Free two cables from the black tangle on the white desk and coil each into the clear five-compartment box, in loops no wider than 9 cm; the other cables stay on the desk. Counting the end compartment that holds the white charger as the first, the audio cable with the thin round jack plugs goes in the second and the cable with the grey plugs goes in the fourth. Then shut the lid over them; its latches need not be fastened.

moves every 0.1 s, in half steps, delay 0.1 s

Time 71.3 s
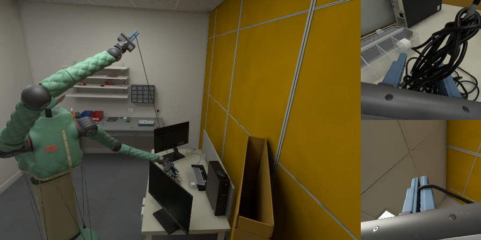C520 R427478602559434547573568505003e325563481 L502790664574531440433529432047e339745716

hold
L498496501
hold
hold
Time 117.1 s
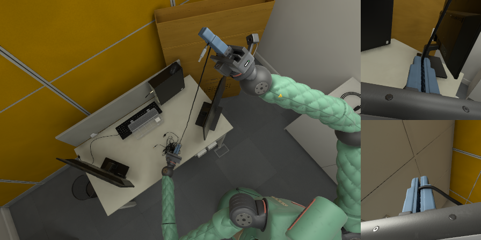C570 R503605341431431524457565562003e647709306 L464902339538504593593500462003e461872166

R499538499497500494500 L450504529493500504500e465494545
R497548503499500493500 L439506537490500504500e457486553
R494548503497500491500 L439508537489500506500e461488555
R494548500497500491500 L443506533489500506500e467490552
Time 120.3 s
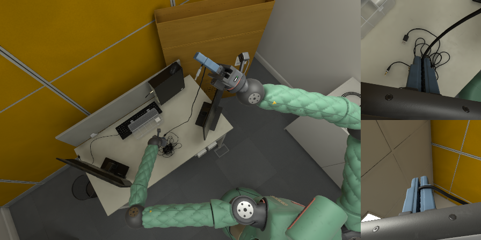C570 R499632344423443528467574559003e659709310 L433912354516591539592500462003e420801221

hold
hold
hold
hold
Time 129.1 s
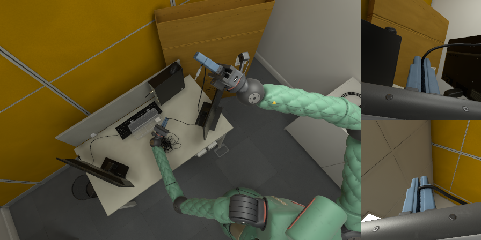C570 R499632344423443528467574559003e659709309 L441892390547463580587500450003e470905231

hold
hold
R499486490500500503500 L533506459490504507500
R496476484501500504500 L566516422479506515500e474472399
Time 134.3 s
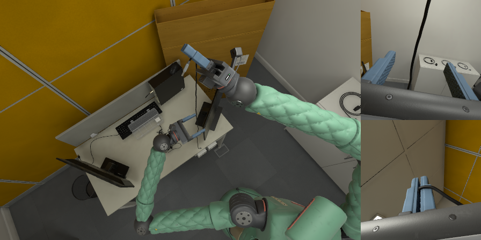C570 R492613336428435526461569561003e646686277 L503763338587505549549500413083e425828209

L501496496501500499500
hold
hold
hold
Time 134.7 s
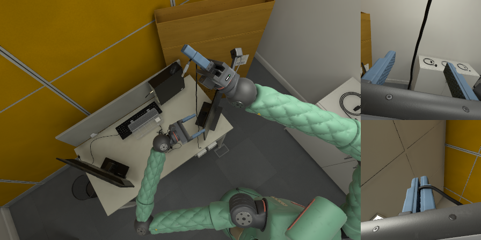C570 R492613336428435526461569561003e646686277 L502763337587503549549500413083e425829209

hold
hold
hold
hold
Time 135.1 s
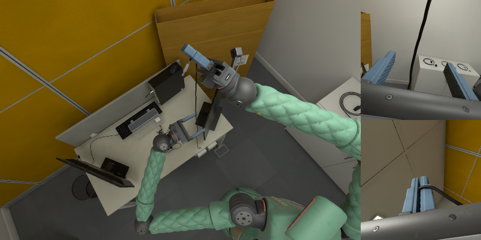C570 R492613336428435526461569561003e646686277 L502763338587504549549500413083e425829209

hold
hold
hold
hold
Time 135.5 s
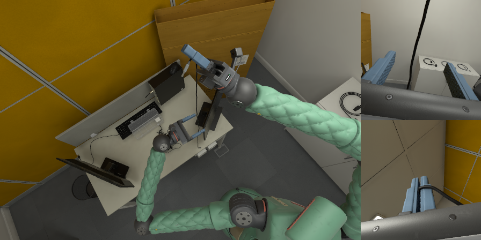C570 R492613336428435526461569561003e646686277 L502763337587503549549500413083e425829209

hold
hold
hold
hold
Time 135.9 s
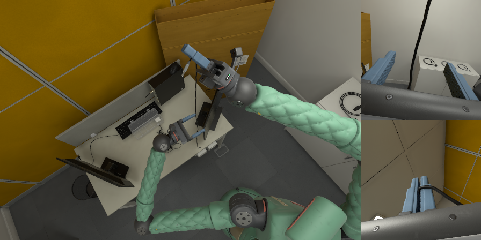C570 R492613336428435526461569561003e646686277 L502763338587504549549500413083e425829209

hold
hold
hold
hold
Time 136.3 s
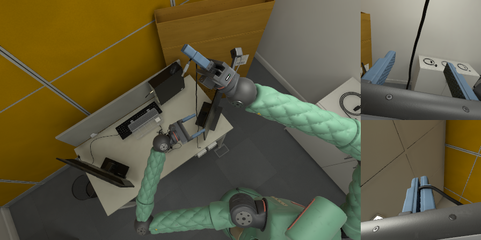C570 R492613336428435526461569561003e646686277 L502763337587503549549500413083e425829209

hold
hold
hold
hold
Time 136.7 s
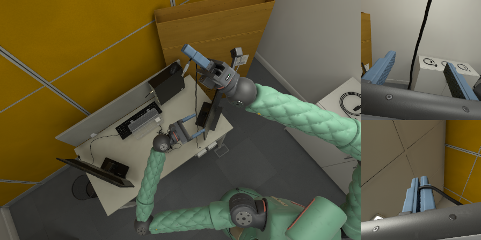C570 R492613336428435526461569561003e646686277 L502763338587503549549500413083e425829209

hold
hold
hold
hold
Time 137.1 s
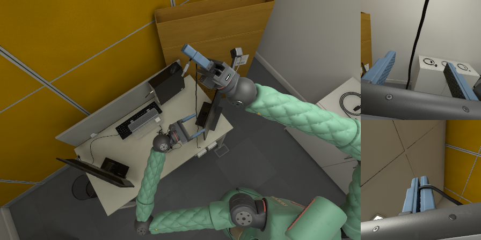C570 R492613336428435526461569561003e646686277 L502763337587503549549500413083e425829209

hold
hold
L506496506500500500475
L510496513500500500460
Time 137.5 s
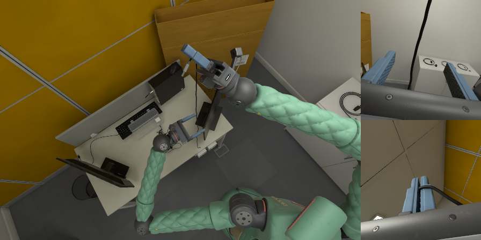C570 R492613336428435526461569561003e646686277 L502763337587503549549500413083e425829209

L510498516500500500460
L507498513500500500460
L507496507500500500460
L506496503501500501479
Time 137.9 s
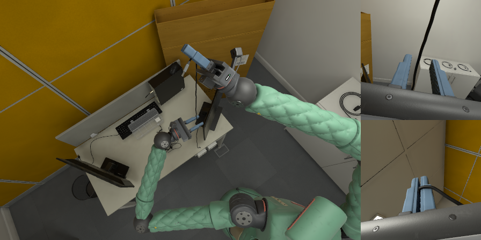C570 R492613336428435526461569561003e646686277 L504763341587503549549500413011e424827213

hold
L503496497500500500500
hold
hold
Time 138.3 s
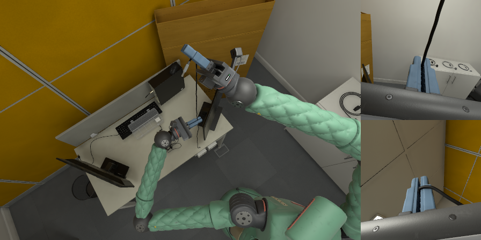C570 R492613336428435526461569561003e646686277 L504763342587504549549500413003e424826213

hold
hold
L504496496
hold
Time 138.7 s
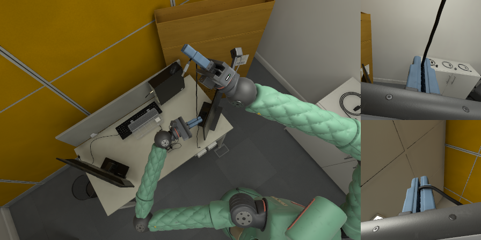C570 R492613336428435526461569561003e646686277 L504763342587504549549500413003e424826213

hold
L503496494
hold
hold
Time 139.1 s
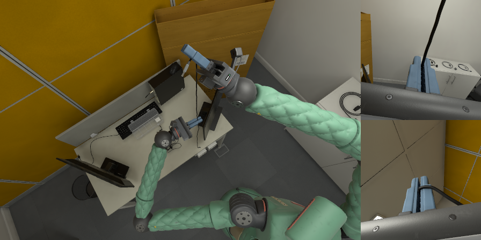C570 R492613336428435526461569561003e646686277 L504763342587504549549500413003e424826213

hold
R559520498502500490500e549494513 L534482489486506500500
R613544502503502483500e621482513 L567466480472510497500
R654550504503502480500e647488513 L591456476465512498500
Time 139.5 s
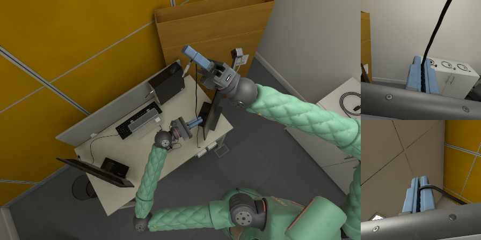C570 R494615336427437526463569562003e651685277 L506763341588505547548496412003e423825214

R654554504503502477500e637504515 L592456474465514498500
R637554503503502477500e624516519 L581458477466514500500
R622556502503502477500e621526524 L570460477466512500500
R615556500505500476500e624538530 L565464478466510500500
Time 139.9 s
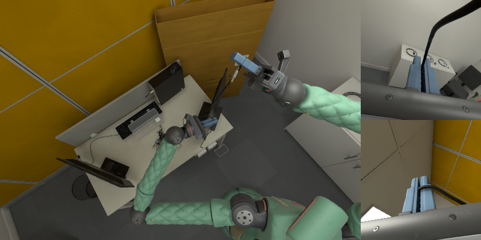C570 R531628338418449527476573564003e694683276 L527753336592517535538470413003e420811229

R619556502506500477500 L568466481466510500500
R627562505506500477500 L577466490466510500500
R630570507506500477500 L585470498466510500500
R621582513512502480500 L588476510466508500500
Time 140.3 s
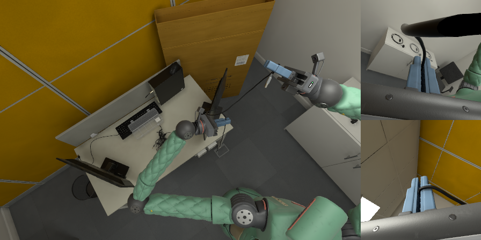C570 R555642340411463526489574567003e724696282 L541746334594524523533448421003e420801246

R610594518516502482500 L586478514466508497500
R592604520519502482500 L579480518468508495500
R580612519519502482500 L575482519465506495500
R576614518520502483500 L575484519465506498500
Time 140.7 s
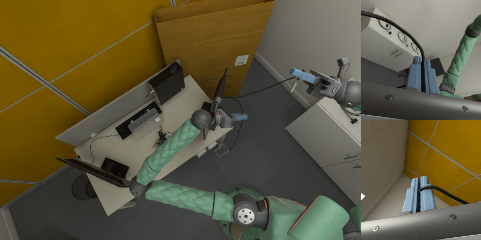C570 R579664345407473525500566575003e746719292 L560743338596527510527429435003e425792266

R578610519520502483500e564662577 L575484519469506500500e534458590
R582610521519502482500e559662563 L579484518469504502500e537454590
R585610521519502482500 L582482518469504502500
R582606518519500485500 L579482518469504502500
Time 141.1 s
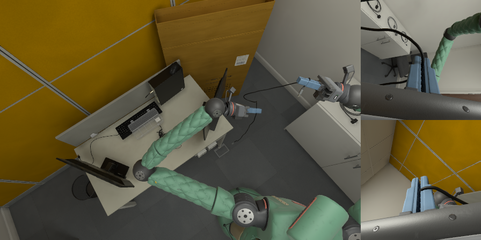C570 R593686350405480524509556582003e758741299 L573740343596528501525416452003e430785280

R578604519519498485500 L575484519469504502500
R576610521519498485500 L573484521467504504500
R576614521520500483500 L575484522467506507500
R572618519520500483500 L579484521467506507500e565472593
